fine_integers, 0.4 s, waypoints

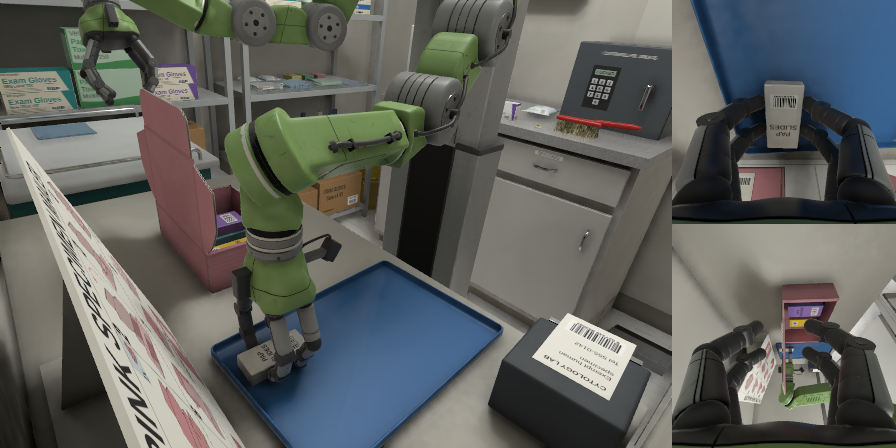R 620 -187 1130, 1 48 -88, -100 2 0, 44, tips 18 -30 146, 18 30 146, -18 30 147, -18 -31 146. L 622 312 900, 0 0 -100, 3 100 0, 38, tips 18 26 147, 18 -28 147, -18 -28 147, -18 26 147. Base. Camera 823 639 1279, -59 -67 -46, -77 64 5
62004,-18675,112975,-19149,19586,4942,4421,1849,-2988,14645,1842,3033,14634,-1842,2993,14663,-1842,-3067,14615,62244,31169,89985,519,31399,31,3758,1844,2602,14688,1842,-2756,14690,-1842,-2779,14662,-1842,2634,14650,0,0,0

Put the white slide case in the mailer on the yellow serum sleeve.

62003,-18658,112976,-19148,19584,4944,4391,1820,-2962,14613,1842,3040,14629,-1842,3019,14666,-1842,-3040,14612,62242,31143,90000,518,31399,30,1986,1844,980,14166,1842,-440,13902,-1842,-487,13908,-1842,488,13927,-12,-15,1
